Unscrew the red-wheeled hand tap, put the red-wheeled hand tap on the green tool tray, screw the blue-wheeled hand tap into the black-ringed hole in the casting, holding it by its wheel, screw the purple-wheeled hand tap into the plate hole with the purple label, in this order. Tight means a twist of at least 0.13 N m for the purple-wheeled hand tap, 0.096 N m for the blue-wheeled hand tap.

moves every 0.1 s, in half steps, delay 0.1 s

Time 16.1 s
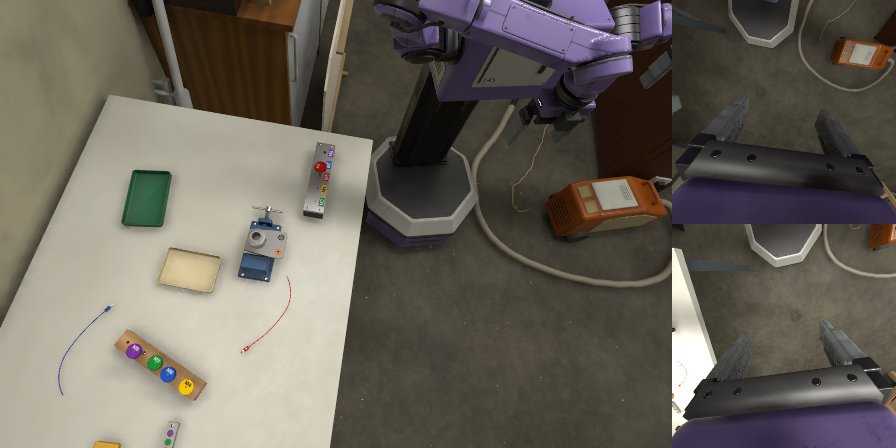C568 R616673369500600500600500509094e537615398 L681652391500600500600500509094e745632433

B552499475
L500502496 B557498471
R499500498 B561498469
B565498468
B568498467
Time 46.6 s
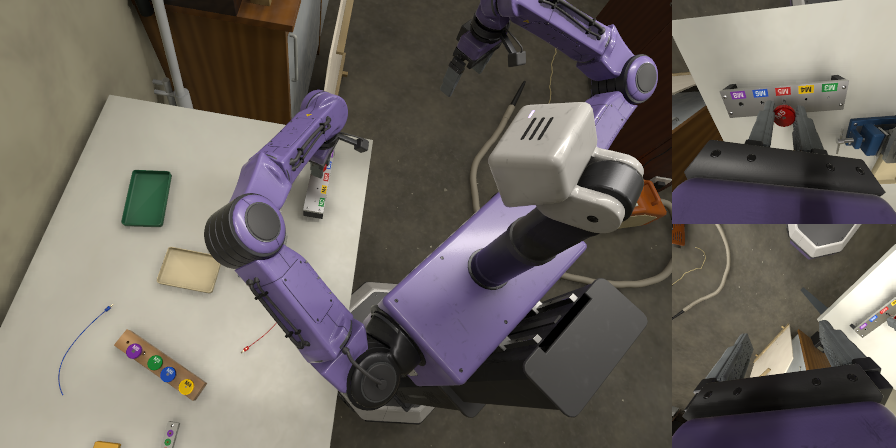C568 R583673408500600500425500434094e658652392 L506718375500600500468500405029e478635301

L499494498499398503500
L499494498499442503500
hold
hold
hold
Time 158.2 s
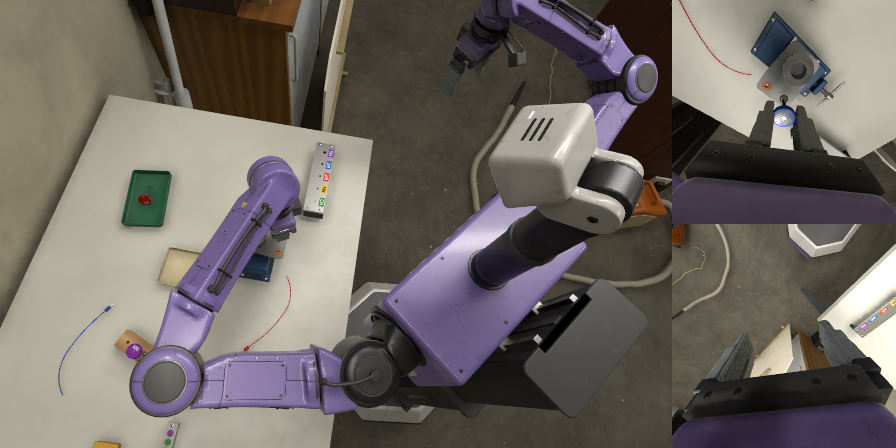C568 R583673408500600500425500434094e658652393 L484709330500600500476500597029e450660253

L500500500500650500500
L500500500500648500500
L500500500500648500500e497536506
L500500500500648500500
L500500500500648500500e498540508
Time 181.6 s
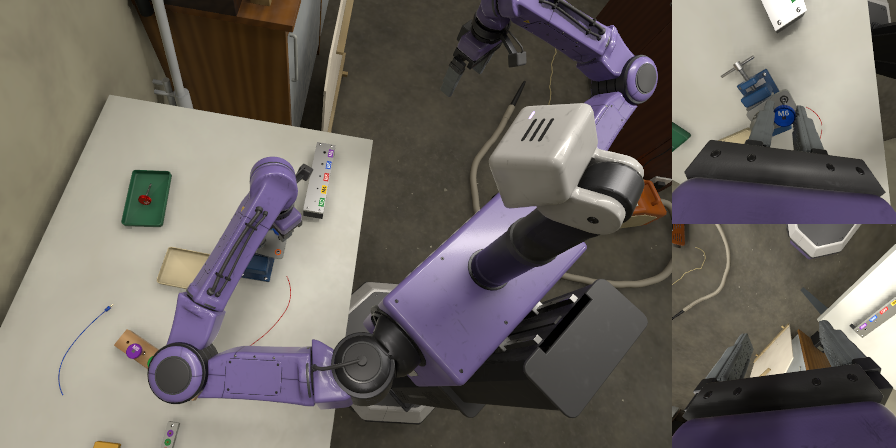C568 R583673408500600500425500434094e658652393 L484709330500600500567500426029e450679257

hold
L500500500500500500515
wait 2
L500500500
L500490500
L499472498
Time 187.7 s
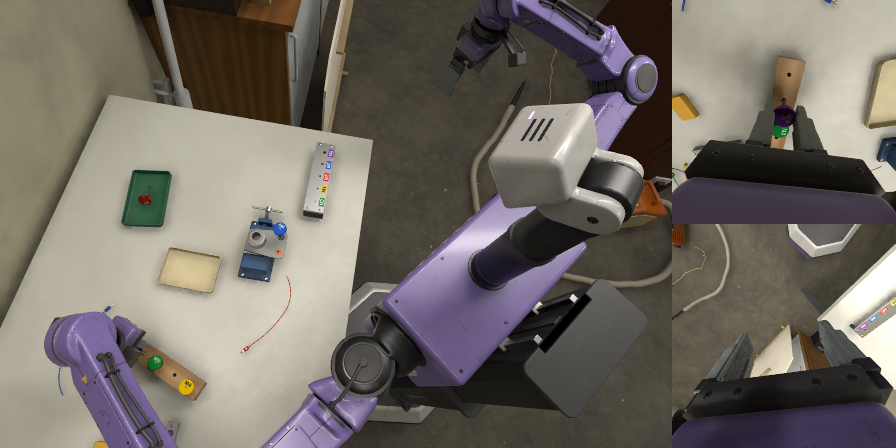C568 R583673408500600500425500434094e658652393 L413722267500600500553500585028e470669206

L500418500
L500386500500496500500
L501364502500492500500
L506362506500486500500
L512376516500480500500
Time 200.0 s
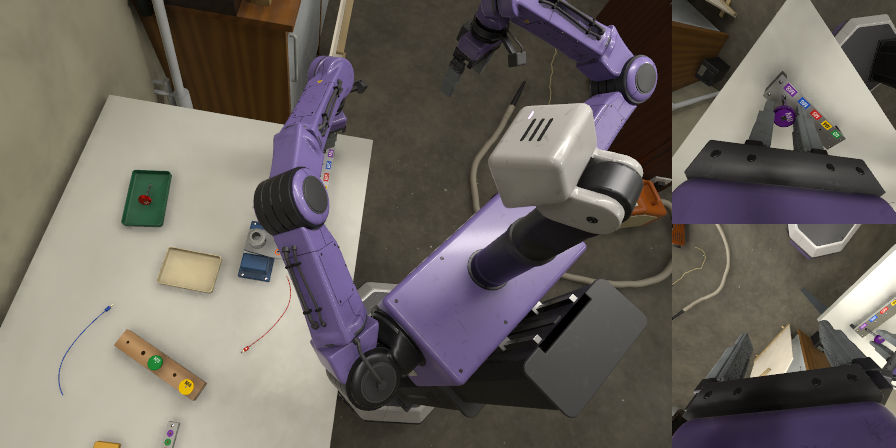C568 R583673408500600500425500434094e658652393 L509714393500600500542500409029e493637313

L500500500500612500500
L500500500502636499500e462536499
L500500500500646500500
L500500500499648498500e467544499
L500500500499648498500
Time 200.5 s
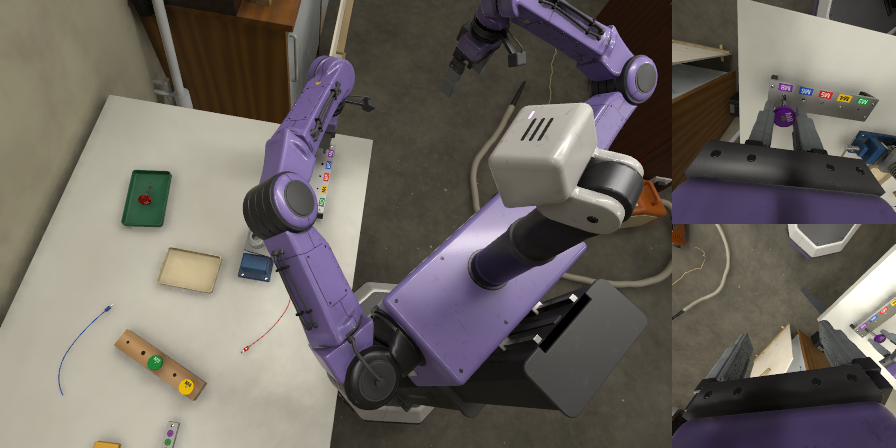C568 R583673408500600500425500434094e658652393 L509714393499600500474500404029e488642313

L500500500499648498500e470548501
L500500500499648498500
L500500500500648500500
L500500500500648500500e482542501
L500500500500648500500
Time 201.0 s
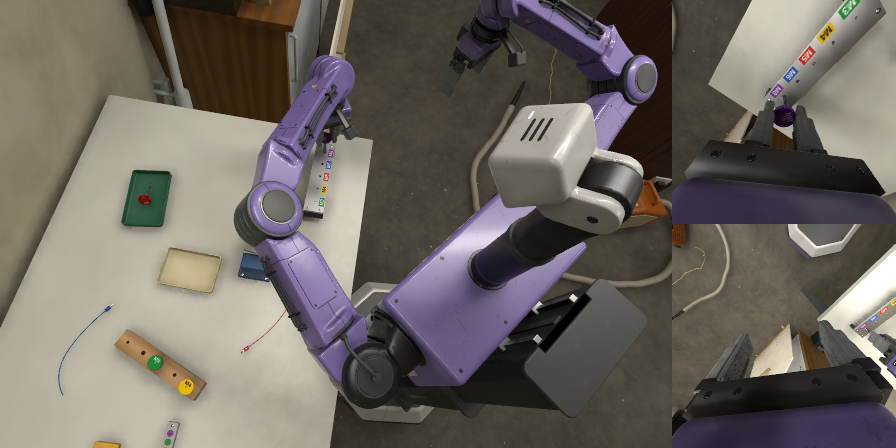C568 R583673408500600500425500434094e658652393 L509714393500600500403500474029e483650314

L500500500500648500500e484546500
L500500500500648500500
L500500500500648500500e489546502
L500500500500648500500
L500500500500648500500e494546501
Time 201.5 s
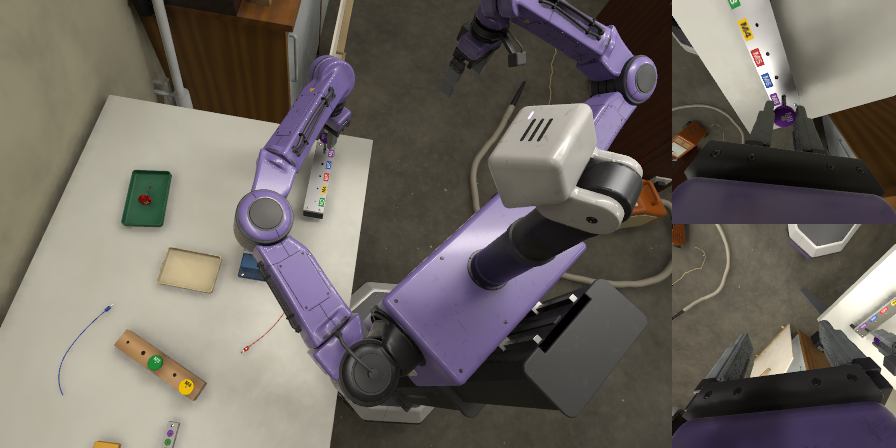C568 R583673408500600500425500434094e658652393 L509714393500600500429500571029e480659314

L500500500499648498500
L500500500499648498500e499548505
L500500500500648500500
L500500500500648500500e503546505
L500500500500650500500
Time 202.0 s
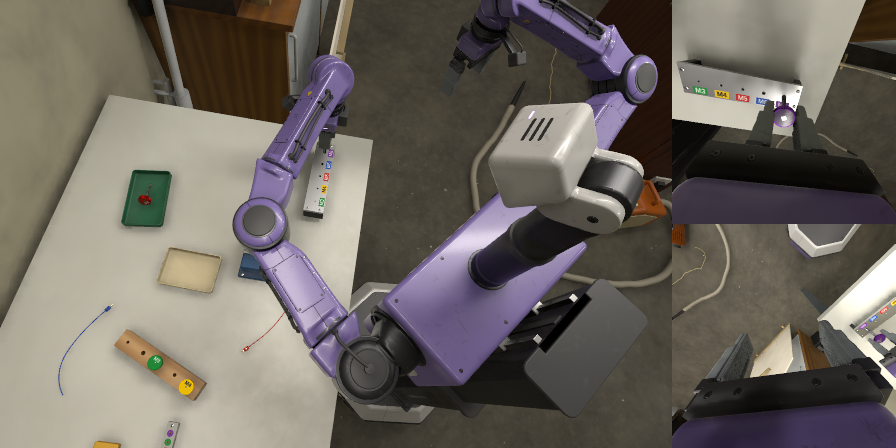C568 R583673408500600500425500434094e658652393 L509714393500600500525500597029e479668315

L500500500500650500500e507542505
L500500500500650500500e510544506
L500500500500648500500
L500500500500648500500e515544505
L500500500500648500500
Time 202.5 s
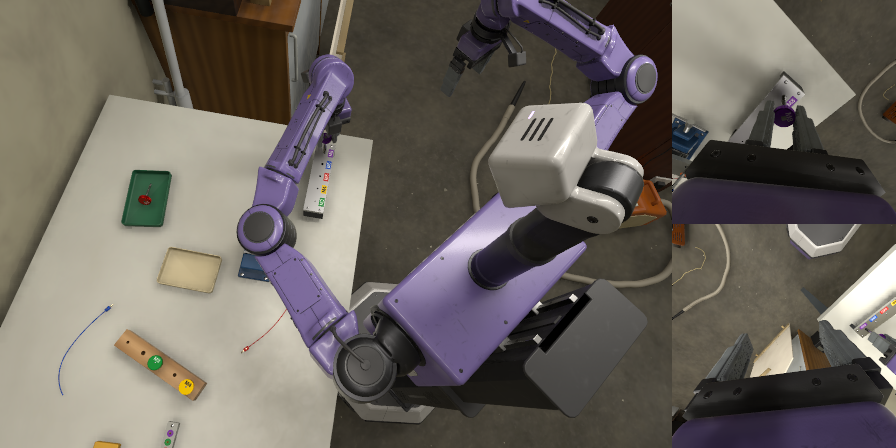C568 R583673408500600500425500434094e658652393 L509714393500600500596500526029e481676316

L500500500500648500500e517540506
L500500500500624500500
L500500500500580500500
hold
hold
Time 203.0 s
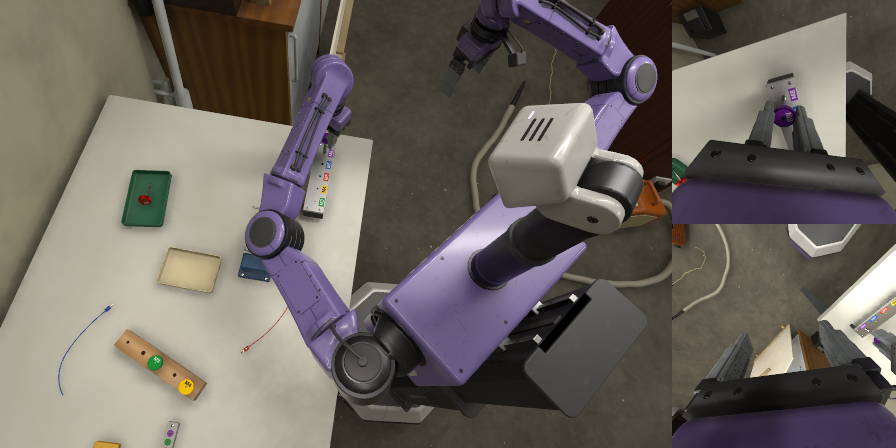C568 R583673408500600500425500434094e658652393 L509714393500600500579500439029e484683317

hold
hold
L500500500500500500511
hold
hold
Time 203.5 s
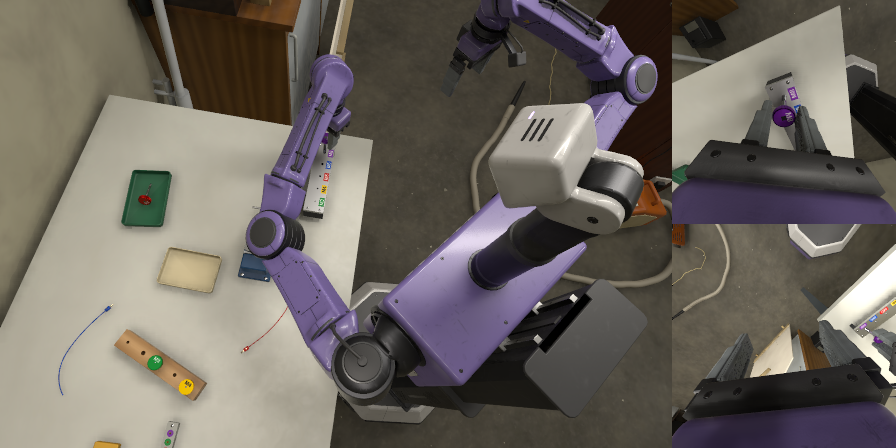C568 R583673408500600500425500434094e658652393 L509714393500600500576500435040e484683317

hold
L500500500500492500500
L500500500500454500500e496494498
L500498500500408500500
L499498498500372500500e485470495
L499498498500356500500
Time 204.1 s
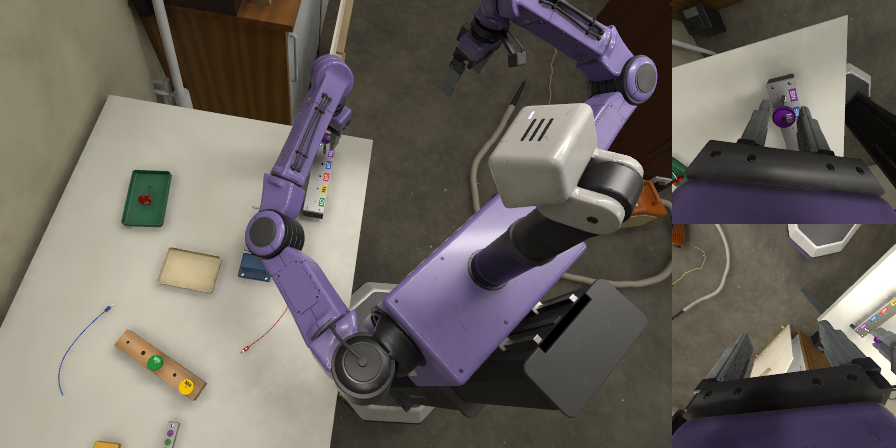C568 R583673408500600500425500434094e658652393 L509714393500600500587500451040e483682317

L499500498502352499500e484466493
L500500500502352499500
L500500500502352499500e488462495
L500500500500352500500
L500500500500352500500e495462499
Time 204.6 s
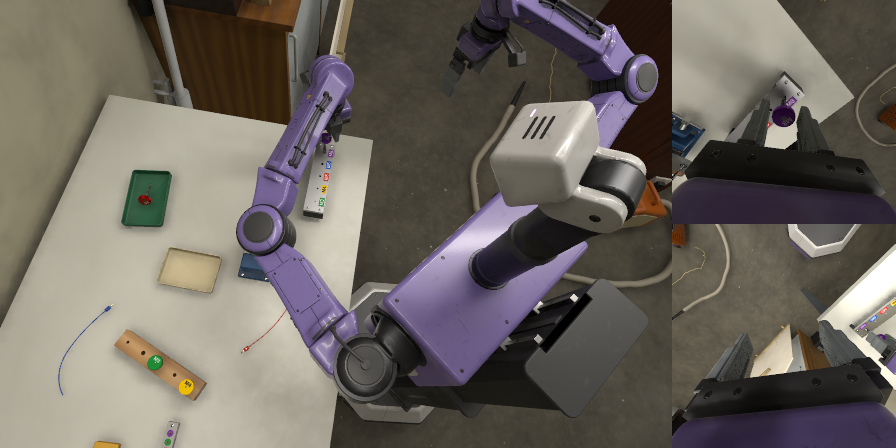C568 R583673408500600500425500434094e658652393 L509714393500600500587500549040e480674315

L500498500500352500500
L500498500500352500500e499462498
L499498498500352500500
L497498499500352500500e502458496
L497500499500352500500
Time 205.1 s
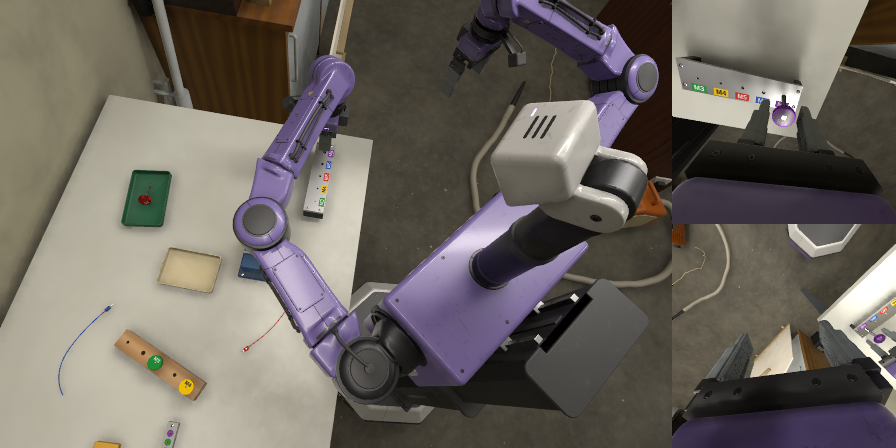C568 R583673408500600500425500434094e658652393 L509714393499600500502500600040e479666315

L500500500500352500500e507460496
L500498500502352499500
L500498500502352499500e507460496
L500498500500352500500
L500500500499352498500e512462497
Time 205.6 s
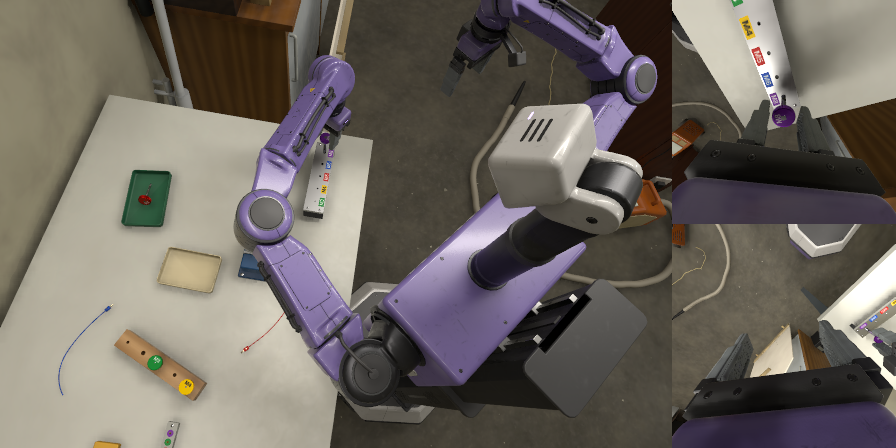C568 R583673408500600500425500434094e658652393 L509714393499600500414499552040e480657314

L500500500500350500500
L500500500500350500500e514466496
L499498498500352500500
L499498498502352499500
L500498500502352499500e524458498
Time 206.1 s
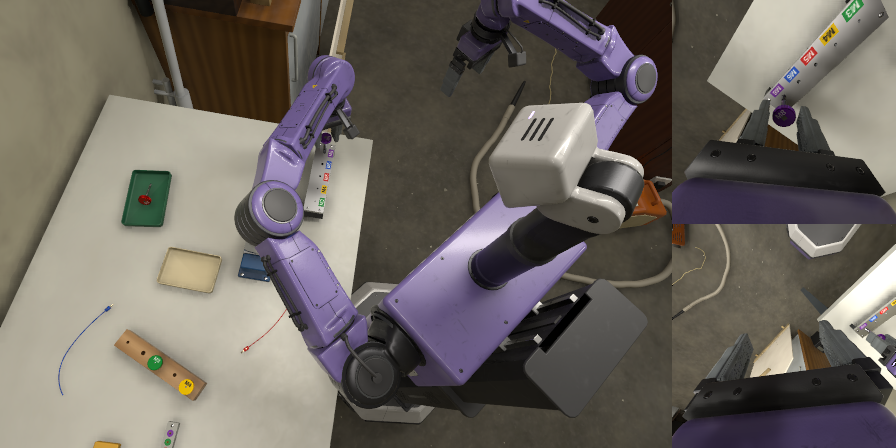C568 R583673408500600500425500434094e658652393 L509714393500600500413500452040e484649314

L500500500500352500500
L500500500500352500500e528466500
L500500500500352500500
L500498500500360500500
L500498500500398500500e523478500
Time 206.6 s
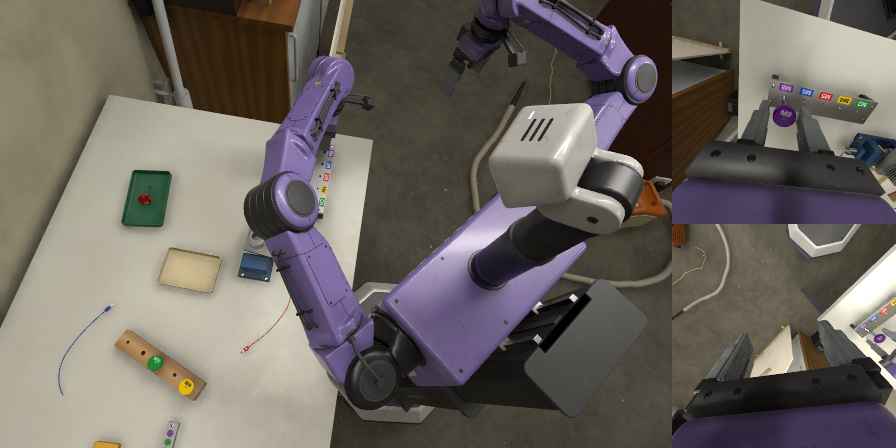C568 R583673408500600500425500434094e658652393 L509714393500600500498500400040e489641313

L500498500500442500483
hold
hold
hold
L497500499500510500500
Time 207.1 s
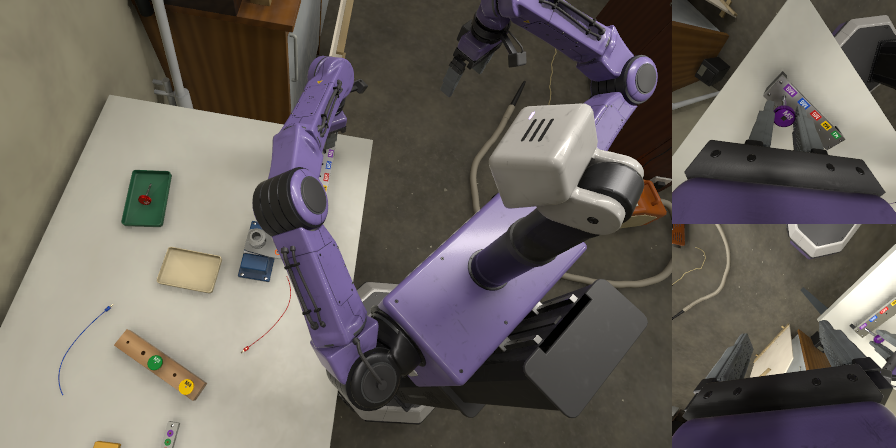C568 R583673408500600500425500434094e658652393 L509714393500600500542500409029e492638313

L497500499500548500492
L499500498500592500500
L499500498500628500500e469530499
L498500501500642500500
L498500501500648500500e463546501
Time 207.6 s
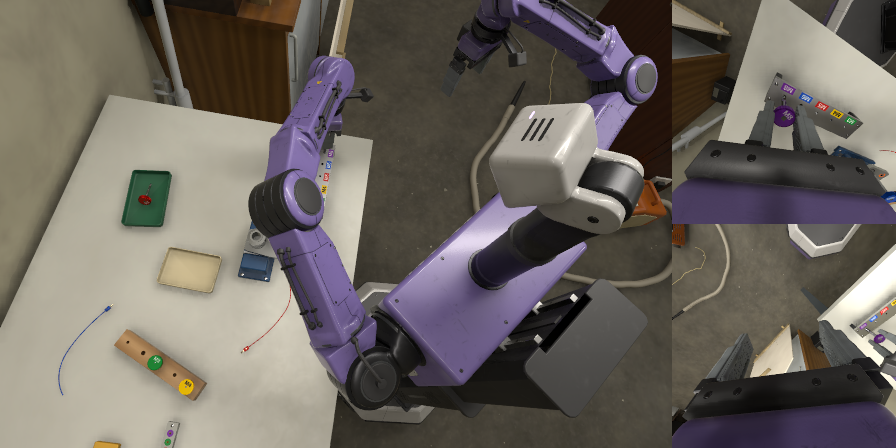C568 R583673408500600500425500434094e658652393 L509714393500600500504500400029e490640313

L498500501500648500500
L498500501499648498500
L498500501499648498500e475544501
L498500501499648498500
L498500501500648500500e478548501
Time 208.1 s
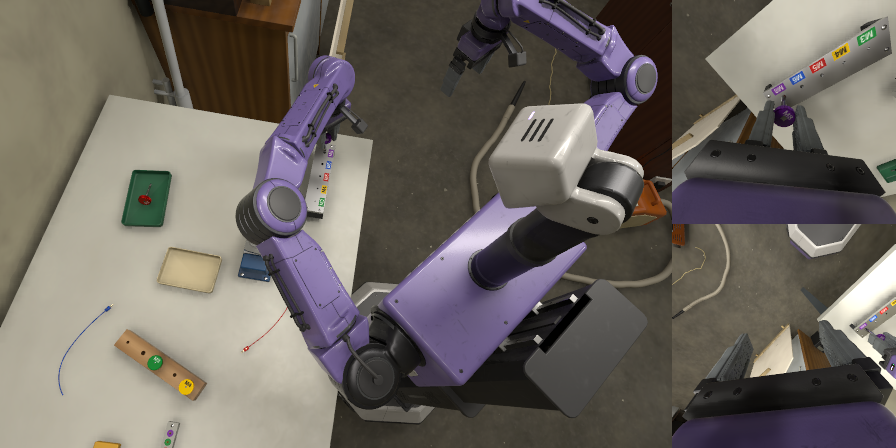C568 R583673408500600500425500434094e658652393 L509714393500600500416500446029e484648313

L500500500500648500500
L500500500500648500500e484544500
L500500500500648500500
L500500500500648500500e490544503
L500500500500648500500
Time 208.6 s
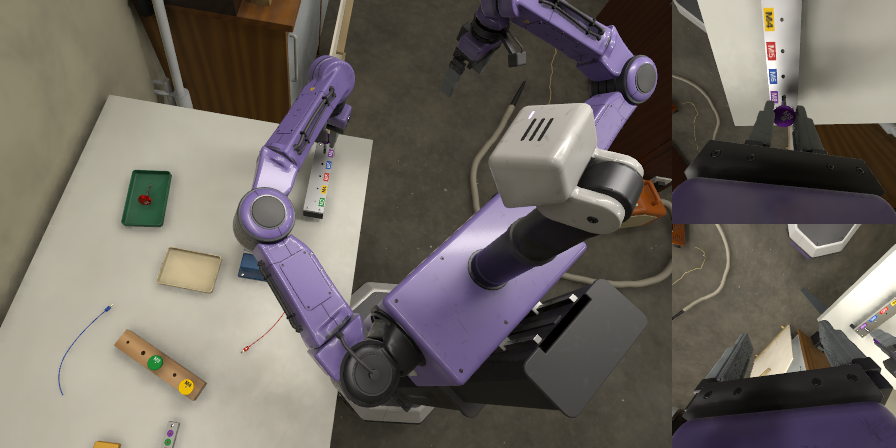C568 R583673408500600500425500434094e658652393 L509714393500600500411500545029e480657314

L500500500499648498500e495546503
L500500500499648498500
L500500500499650498500e500548507
L500500500500650500500
L500500500500648500500e501548506
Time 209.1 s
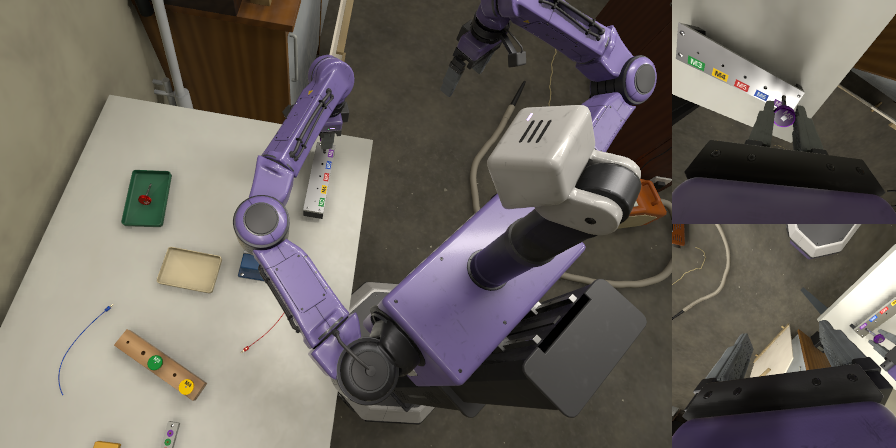C568 R583673408500600500425500434094e658652393 L509714393500600500494500600029e479665314

L500500500500648500500
L500500500500648500500e507546505
L500500500500648500500
L500500500500648500500e510540506
L500500500500648500500
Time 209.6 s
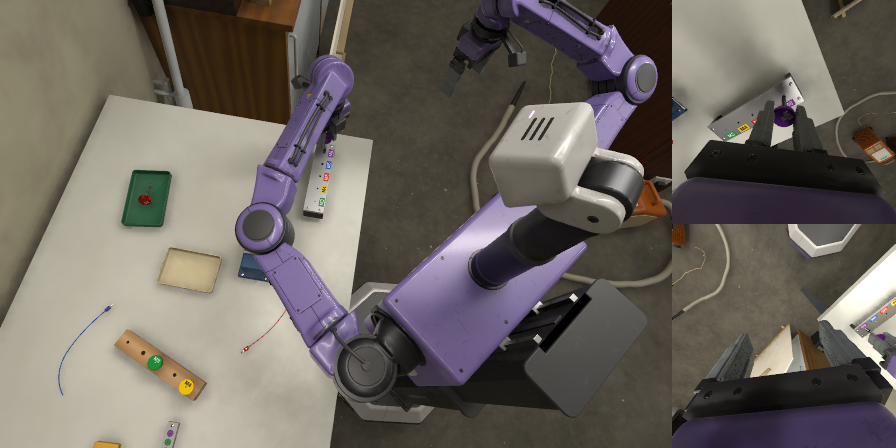C568 R583673408500600500425500434094e658652393 L509714393500600500584500555029e480674315

L500500500500648500500e514544504
L500500500500648500500
L499500498500642500500e517540506
L499500498500602500500
L499500498500558500500
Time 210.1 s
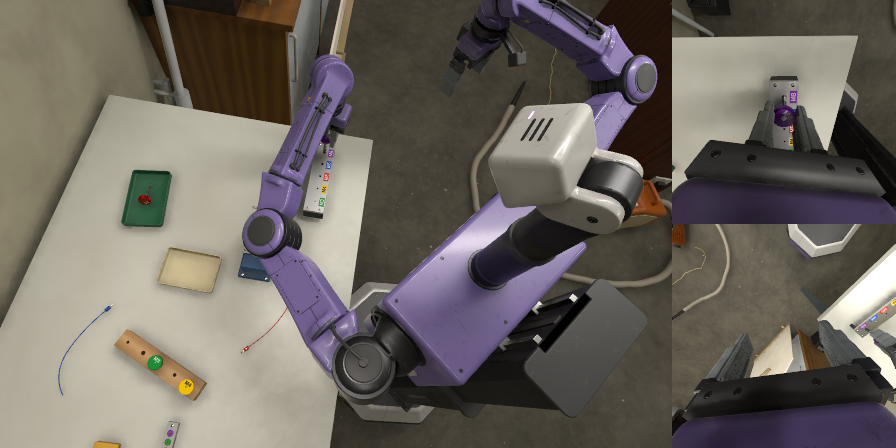C568 R583673408500600500425500434094e658652393 L509714393500600500590500456029e483682316

hold
hold
hold
hold
L500500500500498500511
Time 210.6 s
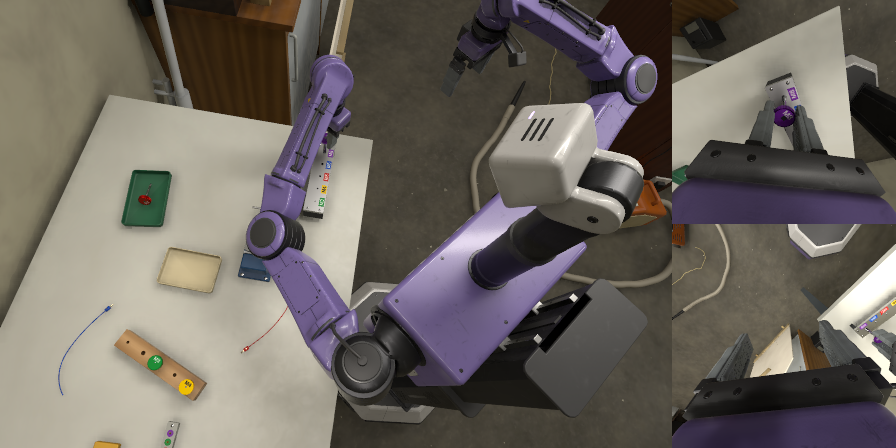C568 R583673408500600500425500434094e658652393 L509714393500600500576500435029e484684317

hold
hold
hold
L500500500500476500500
L500500500500432500500e491482496
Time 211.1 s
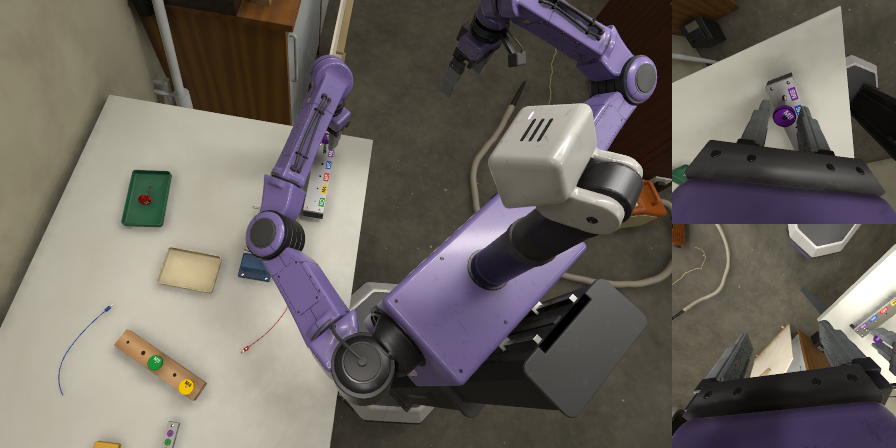C568 R583673408500600500425500434094e658652393 L509714393500600500576500435040e484684317

L499500498500388500500e486472496
L499500498500362500500
L499500498500354500500e485462495
L500498500502352499500
L500498500502352499500e488462495
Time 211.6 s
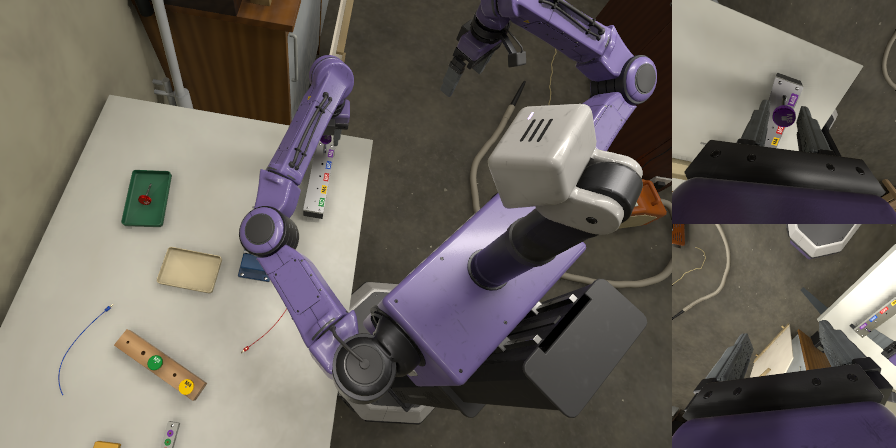C568 R583673408500600500425500434094e658652393 L509714393499600500600501509040e481678316

L500500500500352500500e493466495
L500500500500352500500
L500500500500352500500e496464498
L500500500500352500500
L499500498500352500500e497462495
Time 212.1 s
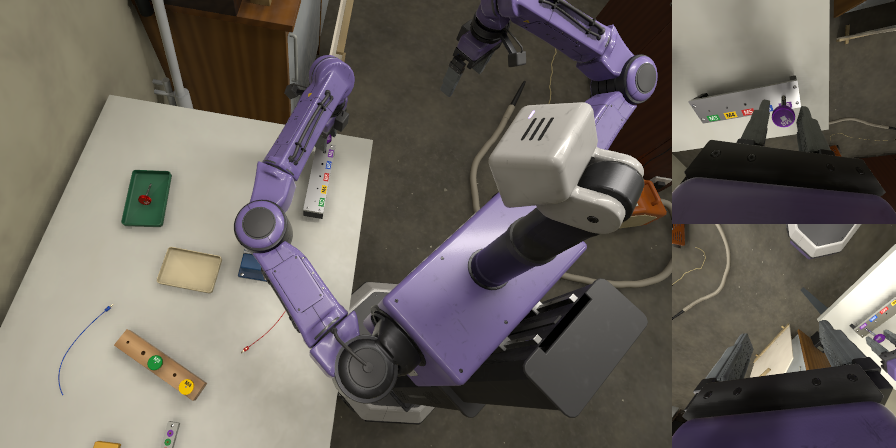C568 R583673408500600500425500434094e658652393 L509714393499600500542500591040e480670315

L499498498500352500500
L499498498502350499500e499456494
L500498500502352499500
L500500500502352499500e505458497
L500500500500352500500e509462499
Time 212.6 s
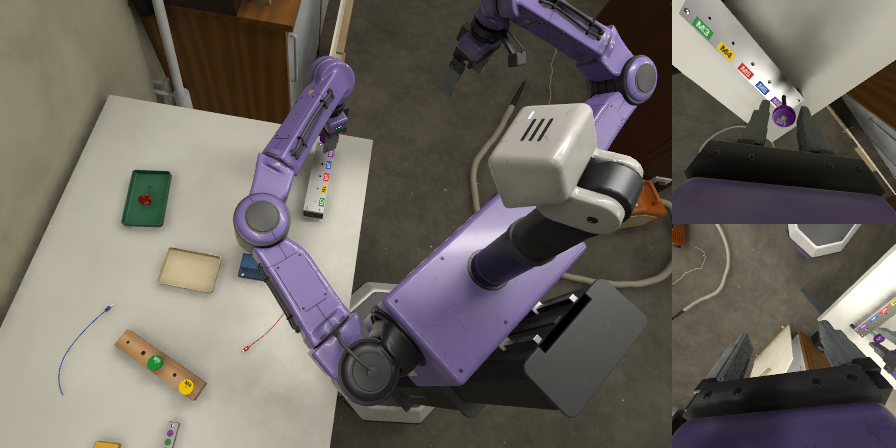C568 R583673408500600500425500434094e658652393 L509714393500600500443500582040e479662314

L500500500499352498500
L500498500500352500500e512460497
L500498500500352500500
L500498500500352500500e517460497
L499498498500352500500
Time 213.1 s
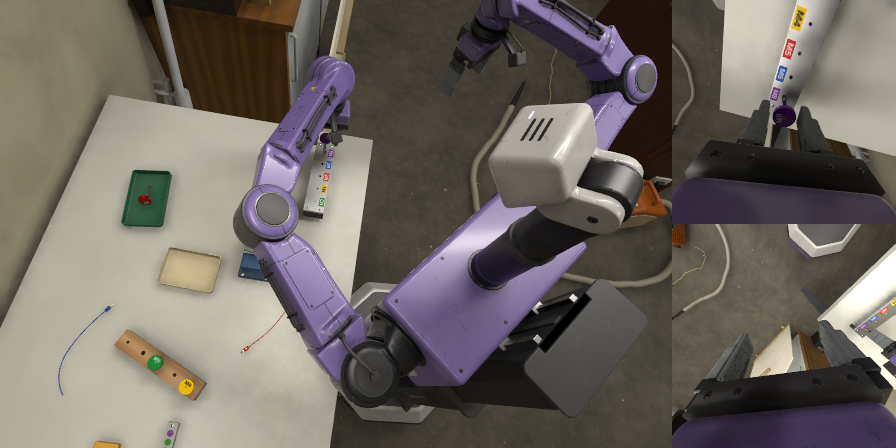C568 R583673408500600500425500434094e658652393 L509714393499600500400499492040e482653314

L499500498502352499500e518462499
L499500498500352500500
L500500500500352500500e525462499
L500498500500352500500
L500498500502352499500e528464500
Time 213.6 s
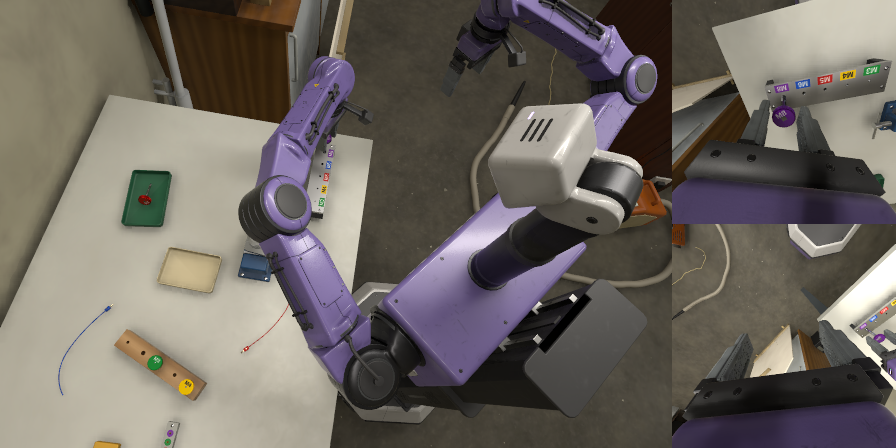C568 R583673408500600500425500434094e658652393 L509714393500600500457499410040e486645313

L500500500502352499500
L500500500500376500500
L500498500500420500500
L498498501500462500483
hold
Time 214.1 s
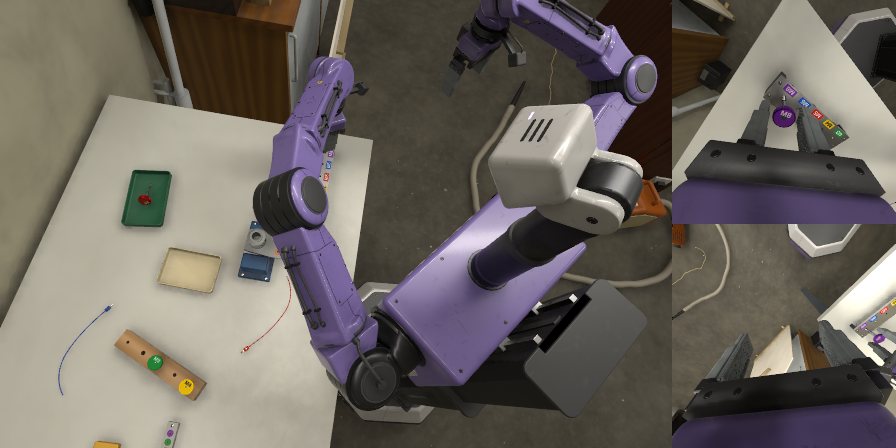C568 R583673408500600500425500434094e658652393 L509714393500600500540500408037e493638313

hold
hold
L499500498500526500492e486510499
L499500498500570500500
L499500498500614500500
L500500500500638500500e466538501
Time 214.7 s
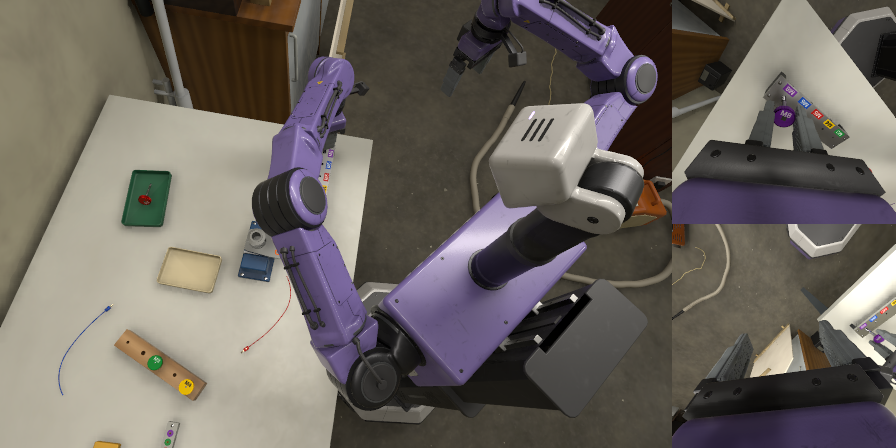C568 R583673408500600500425500434094e658652393 L509714393500600500531500405028e491638313

L498500501500646500500
L498500501500648500500
L498500501499648498500e470544501
L498500501499648498500
L498500501499648498500e475548501
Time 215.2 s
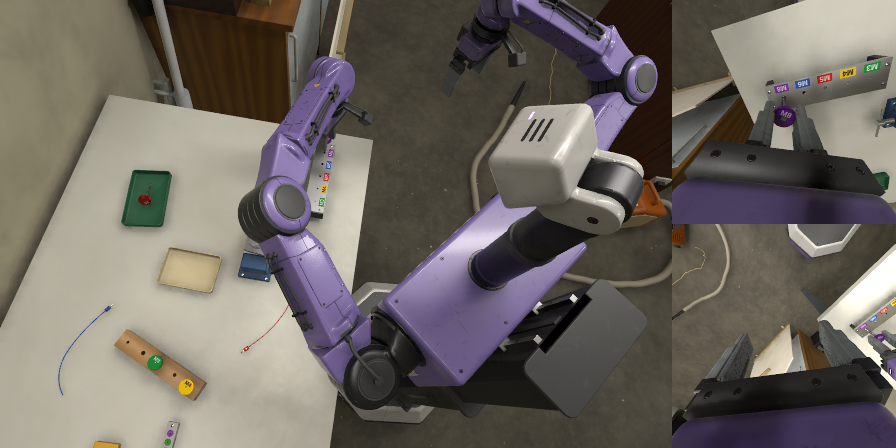C568 R583673408500600500425500434094e658652393 L509714393499600500436500423028e485646313

L498500501500648500500
L498500501500648500500e482544501
L500500500500648500500
L500500500500648500500e486546504
L501500502500648500500
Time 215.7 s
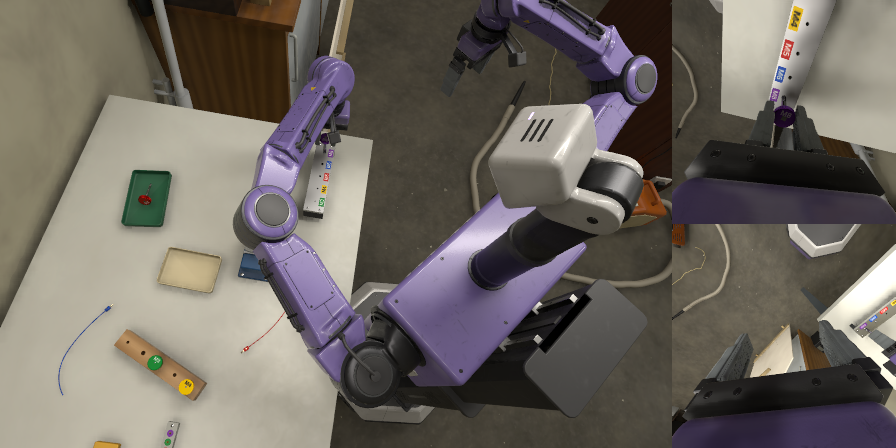C568 R583673408500600500425500434094e658652393 L509714393500600500401500516028e481654314

L501500502500648500500e491550505
L501500502500648500500
L501500502499648498500e497544502
L500500500499648498500
L500500500499648498500e498546501
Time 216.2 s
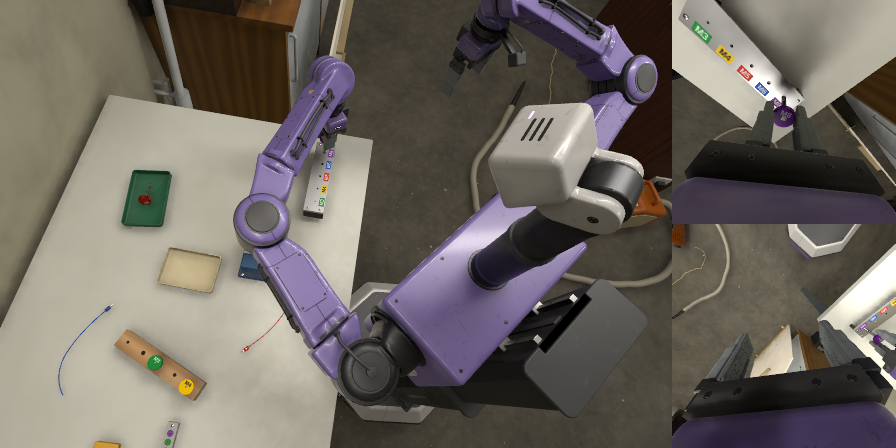C568 R583673408500600500425500434094e658652393 L509714393499600500464500593028e479663314

L500500500500650500500
Re501500502 L500500500500650500500e503546505
L500500500500650500500
L502500499500648500500e507542505
L502500499500648500500
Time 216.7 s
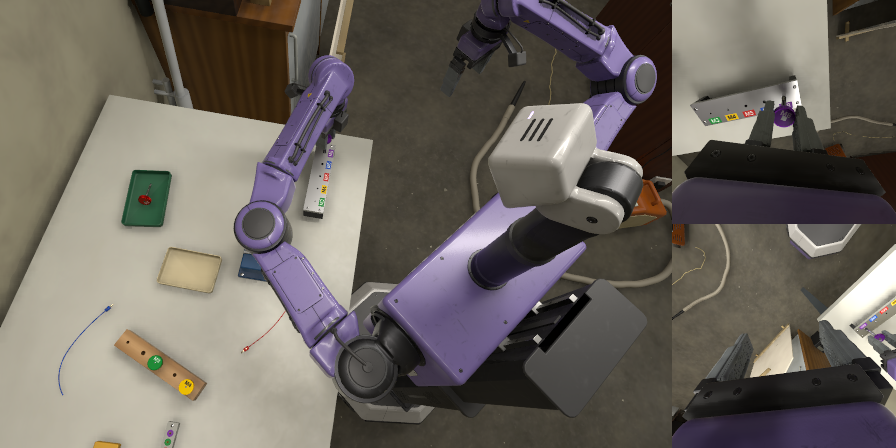C568 R583673408500600500425500434094e658652393 L509714393500600500563500578028e480672315

L502500499500648500500e512546505
L500500500500648500500
L500500500500648500500e518546508
L500500500500648500500
L500500500500624500500
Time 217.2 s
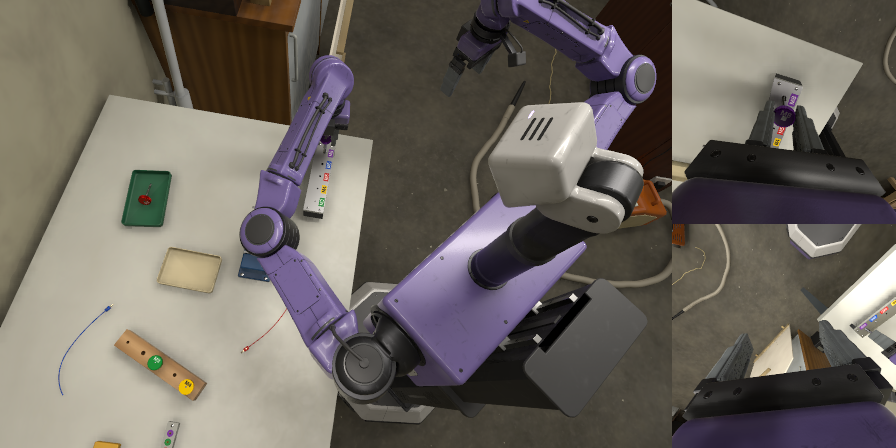C568 R583673408500600500425500434094e658653393 L509714393500600500599500485028e482680316

L499500498500580500500
hold
hold
hold
hold
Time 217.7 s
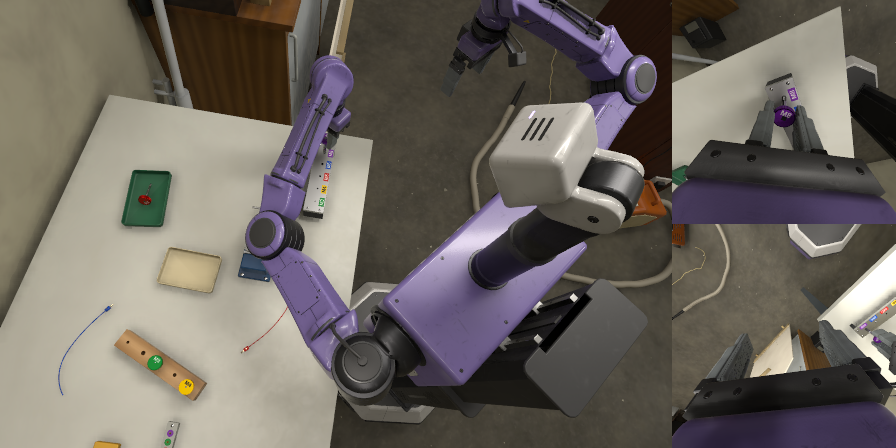C568 R583673408500600500425500434094e658652393 L509714393500600500576500435028e483684316

L500500500500500500511
hold
hold
hold
L500500500500492500500
L500500500500454500500e498494501
